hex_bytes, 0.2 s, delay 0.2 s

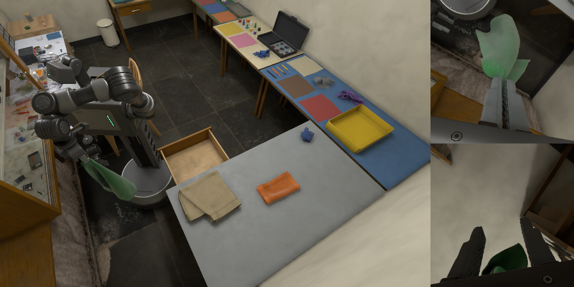R -741 1280 594, 46 24 -85, 53 70 48, 44. L -539 757 434, 0 100 0, 74 0 -68, 4. Base. Camera 2038, 1 83 56, 100 -1 0

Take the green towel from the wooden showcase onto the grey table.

7FD7FE7FC8008008009A4800800800800800800FFF7068096F5
